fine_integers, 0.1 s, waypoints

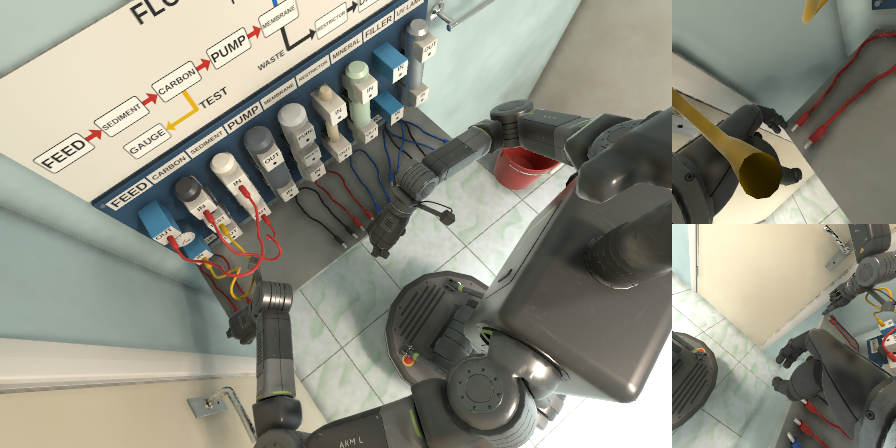R 302 25 62, 0 0 -100, 9 100 0, 20, tips 15 29 124, 24 64 126, 6 65 125, -10 40 66, -22 39 60. L 472 389 24, 0 0 -100, -48 -88 0, 68, tips 15 -5 124, 24 -89 126, 6 -88 125, -10 -40 66, -21 -39 60. Base. Camera 151 279 972, 31 -23 -92, -79 -61 -11
30171,2538,6172,1346,31381,36,2046,1483,2910,12417,2371,6443,12565,647,6468,12544,-984,4016,6624,-2152,3893,5954,47196,38946,2350,30424,-7759,14,6831,1502,-516,12444,2360,-8862,12565,616,-8833,12550,-989,-4025,6634,-2094,-3865,6002,0,0,0

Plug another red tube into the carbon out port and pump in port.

30139,2543,6187,1242,31418,66,2018,1489,2886,12421,2367,6411,12518,644,6430,12495,-991,4026,6695,-2035,3899,5957,47245,38922,2397,30436,-7770,51,6831,1506,-526,12446,2369,-8903,12560,607,-8803,12508,-996,-4049,6652,-2065,-3854,6003,36,-4,-12
